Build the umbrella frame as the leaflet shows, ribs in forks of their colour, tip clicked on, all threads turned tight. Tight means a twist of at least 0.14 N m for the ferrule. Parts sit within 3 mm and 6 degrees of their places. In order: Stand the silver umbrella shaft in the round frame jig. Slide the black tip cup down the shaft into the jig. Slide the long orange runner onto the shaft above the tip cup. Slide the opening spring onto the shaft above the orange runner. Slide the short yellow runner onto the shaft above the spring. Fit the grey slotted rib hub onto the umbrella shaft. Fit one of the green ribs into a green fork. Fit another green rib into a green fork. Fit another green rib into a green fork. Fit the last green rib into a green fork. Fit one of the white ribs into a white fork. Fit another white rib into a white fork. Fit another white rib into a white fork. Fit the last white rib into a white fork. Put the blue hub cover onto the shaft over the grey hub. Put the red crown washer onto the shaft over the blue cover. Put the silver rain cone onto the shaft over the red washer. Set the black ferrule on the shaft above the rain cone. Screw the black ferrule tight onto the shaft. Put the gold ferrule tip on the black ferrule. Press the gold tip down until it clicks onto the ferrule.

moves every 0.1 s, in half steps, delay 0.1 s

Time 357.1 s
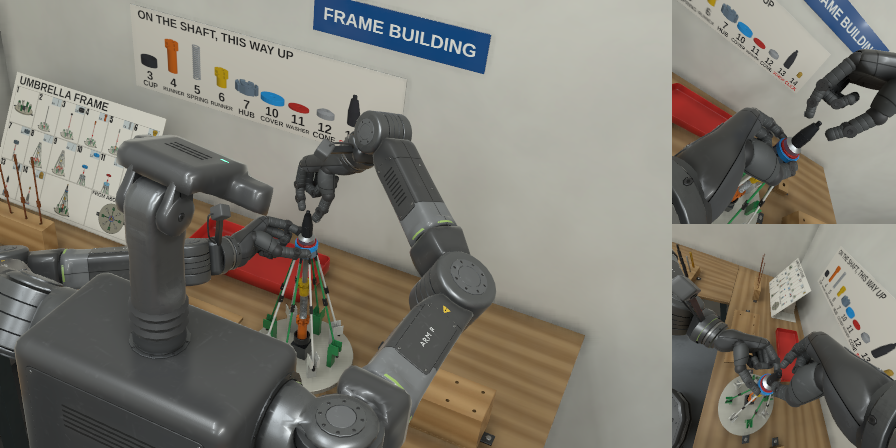C536 R501721564484598487437500577013t515527624i515567625m506544574r490540566l479539559e553697484 L500740564596526504504499400021t515478624i516428625m506456563r490458557l478459551e378734525

R501534496 Lr500498499
R501526496
R500514498
hold
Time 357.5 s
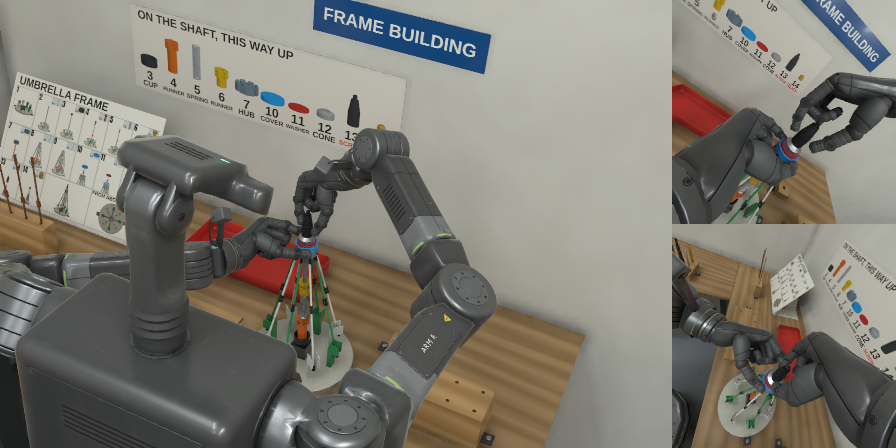C536 R501729564484598487437500577013t515527624i515567625m506544574r490540566l479539559e553702483 L500740564597525507507500400021t515478624i516428625m506455563r490457556l478459551e379736524

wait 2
Rt500505500i500495500
hold
Ri500495500
Rt500504500i500499500
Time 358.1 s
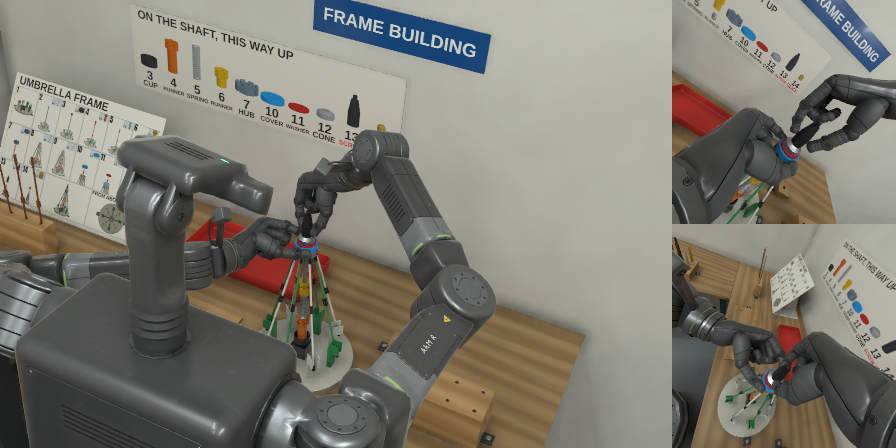C536 R501729564484598487437500578008t515530624i515563626m506544574r490540566l479539559e553702483 L500740564597525507507500400021t515478624i516428625m506455563r490457556l478459551e379736524

Rt500501500i500498500
Rt501511497i502487496m500500498r500501499l500500499
Rt502522491i504476490m500500497r500500497l501500497
Rt503529487i506470485m500500497
Ri506471486m500500497r500500497l501501497
R501496496t504529488m500500497r500500497l501500498
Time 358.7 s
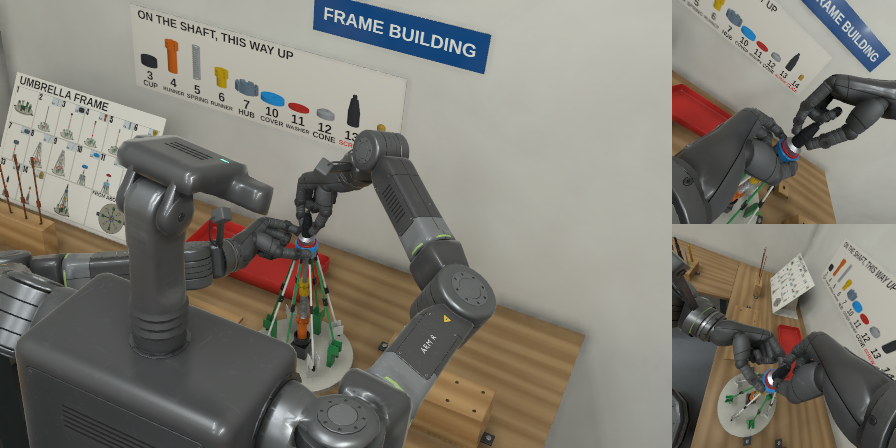C536 R501729564484598487437500578004t515533624i516561625m506544572r490540563l479539557e553702483 L500740564597525506507500400021t515478624i516428625m506455563r490457556l478459551e379736524

Rm500500497r500500497l500500498
Rm500500497r500500497l500500498
hold
R501496496500508500500m500500497r500501497l500501498
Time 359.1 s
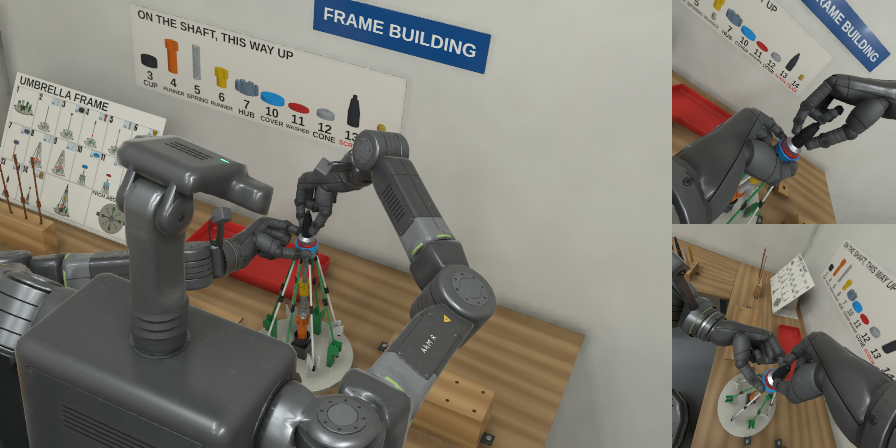C536 R501729564484598487437500577004t515533624i516561625m507544568r490540559l479540554e553702483 L500740564597525506507500400021t515478624i516428625m506455563r490457556l478459551e379736524

R501496496500518500500
R501496496500526500500m500500497l500501498
R503496497500530500500m500500497r499501499
R503496497500530500500t504522492i504478491l500501499
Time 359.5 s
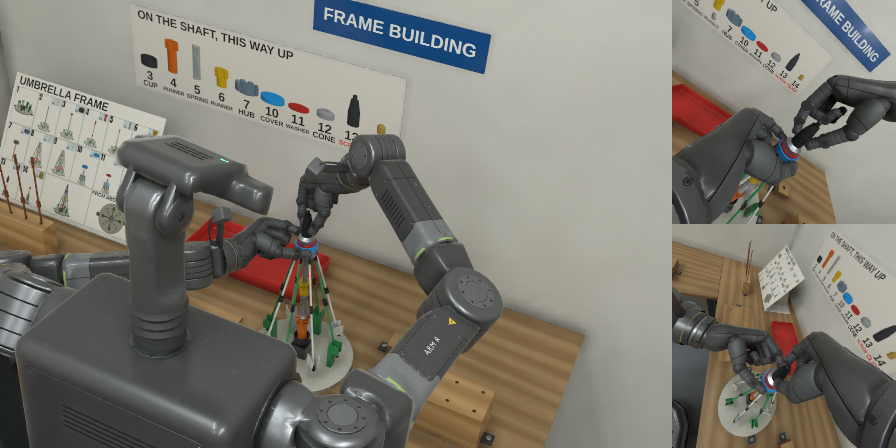C536 R501729564482598489449500586004t514534624i516561625m507544565r491541557l479541552e556702482 L500740564597525506507500400021t515478624i516428625m506455563r490457556l478459551e379736524

R503496497500530500500t504513496i502486495m500501498r500501499l500501499
R501496496502528500500i502487496r500501499
R503498497502528500500t507516495i503483494r500502499e514490491
R503498497500524500500t507519493i503480492
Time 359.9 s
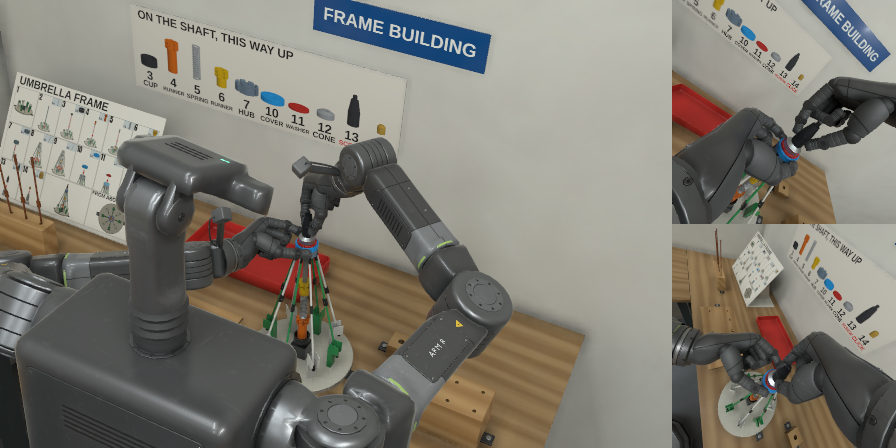C536 R501729564480598494468500595005t512533624i516561625m507545562r490542556l478542551e559702480 L500740564597525506507500400021t515477624i516428625m506455563r490457556l478459551e379736525

Rt508522492i504477491
Rt508525490i505475489
Rt509527488i505472487
R501496496
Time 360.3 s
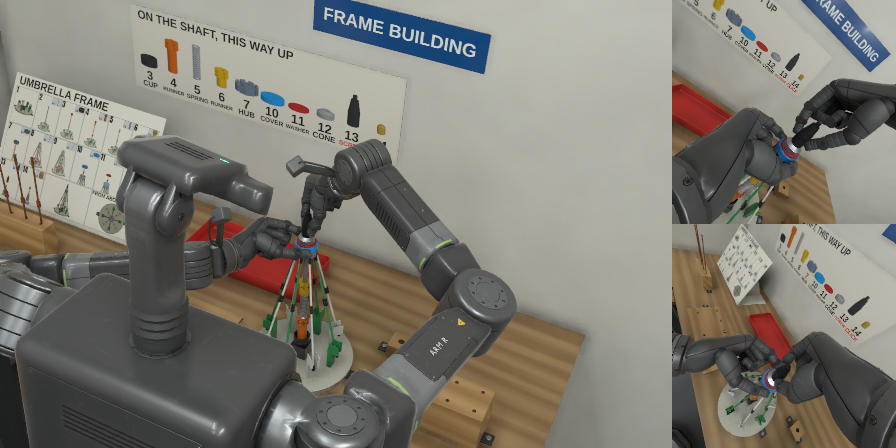C536 R502729564480598495476500597004t513533624i516561625m507545562r490543556l478542551e560701479 L500740564597525506507500400021t515477624i516428625m506455563r490457556l478459551e379736525

Rt509529488i506472487
R501496496500502500500
R501496496500508500500
R501496496500514500500 L500496498
R503496497500516500500
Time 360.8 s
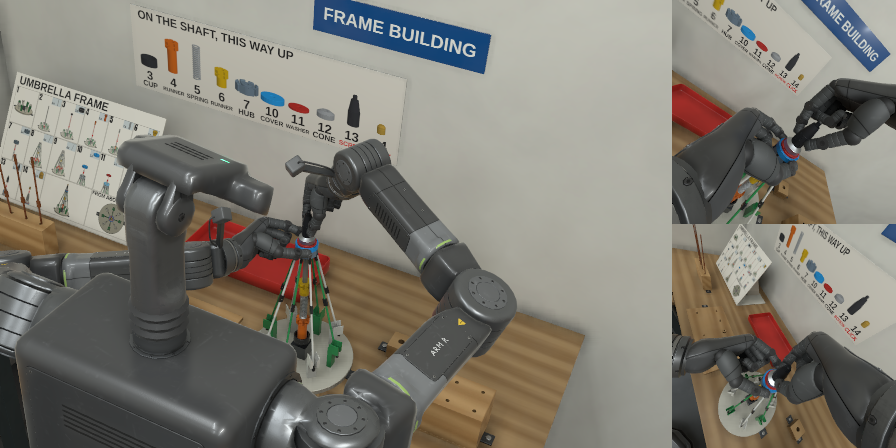C536 R501729564480598495478500598004t513534624i515561625m507545562r490543556l478542551e560700479 L500740564597525506506500400021t515477624i516428625m506455563r490457556l478459551e379736525

R503496497500516500500
R503496497500516500500
R501496496502516500500
R501498496500518500500t510529487
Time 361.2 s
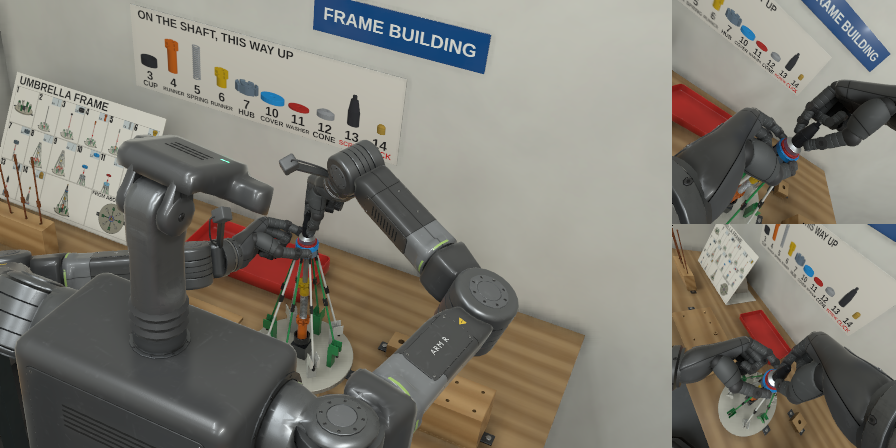C536 R502729564479598497489500599004t512534624i515560625m507545562r490543556l478542551e560700479 L500739564597525506506500400021t515477624i516428626m506455563r490457556l478459551e379736525

R501498496500518500500
R501496496500516498500
R503496497500516498500
R501496496500516500500
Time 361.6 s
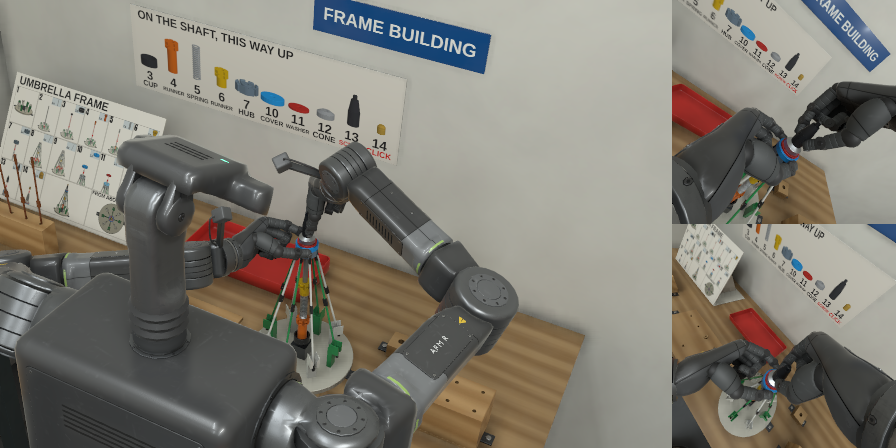C536 R502729564479598500501500600004t512534623i515561625m507545562r490543556l478542551e560699479 L500739564597525506506500400021t515477624i516428626m506455563r490457556l478459551e379736525

R501496496500516500500
R501496496500516500500t512529487
R503496497500516500500
R503496497500518500500
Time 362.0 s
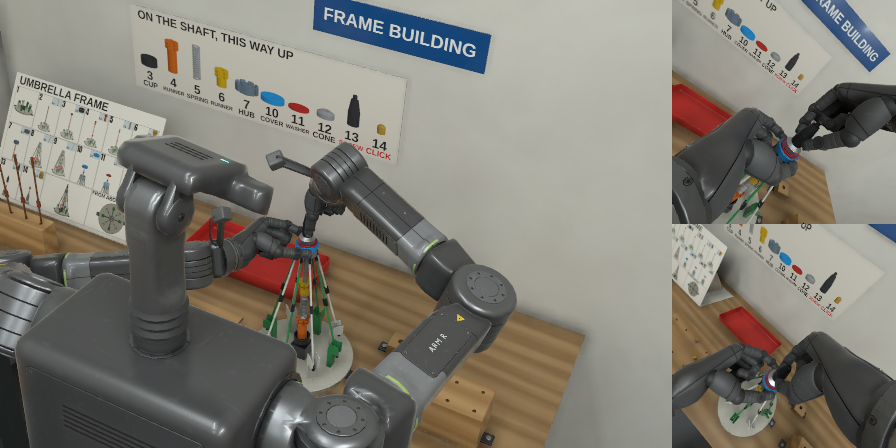C536 R502729564479598503513500599004t512534623i515561625m507545562r490543556l478542551e560699479 L500739564597525506506500400021t515477624i516428626m506455563r490457556l478459551e379736525

R501496496500518500500
R501498496500516500500
R501498496500514500500
R501496496500512500500
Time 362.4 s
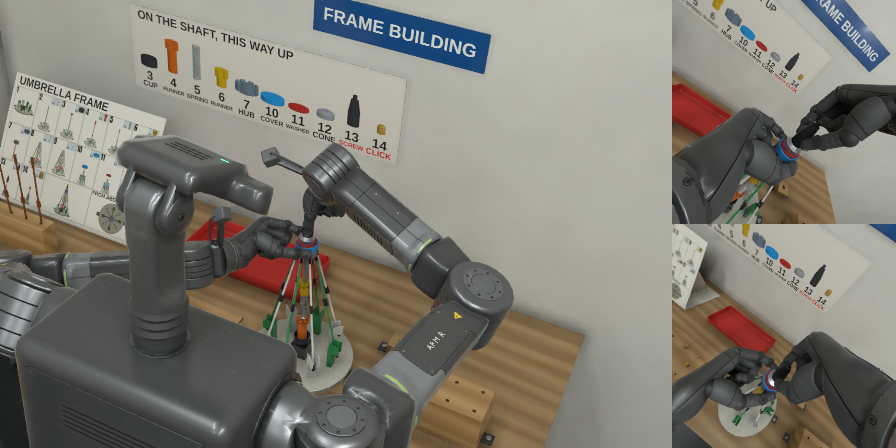C536 R502729564480598505523500597004t513534624i516560625m507545562r490543556l478542551e559698480 L500739564597525506506500400021t515477624i516428626m506455563r490457556l478459551e379736525

R501496496500508500500
R503498497500506500500
R503498497500506500500e500490500
R501496496500508500500e498490502
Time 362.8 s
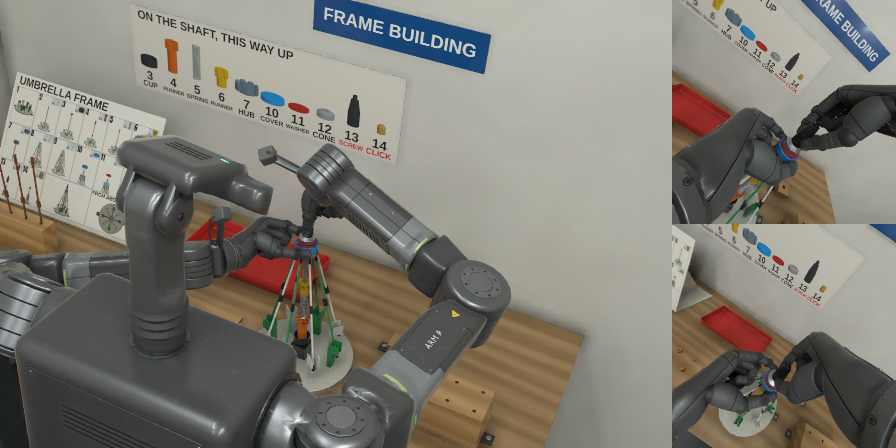C536 R502729564480598506530500595004t513534624i516560625m507545562r490543556l478542551e558698480 L500739564597525506506500400021t515477624i516428626m506455563r490457556l478459551e379736525

R501496496500508500500
R501496496500506500500t513529487
R503496497500506498500
R503496497500506498500
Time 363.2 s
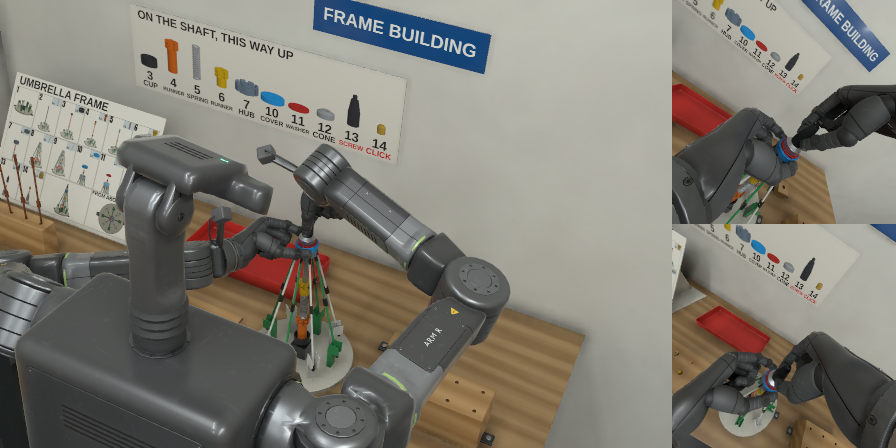C536 R502729564480598507535500594004t513534624i515561625m507545562r490543556l478542551e558697481 L500739564597525506506500400021t515477624i516428626m506455563r490457556l478459551e379736525

R500496498500506500500
R500496498500506500500
R501496496500508500500
R501498496500498500500 L501498496500500500500
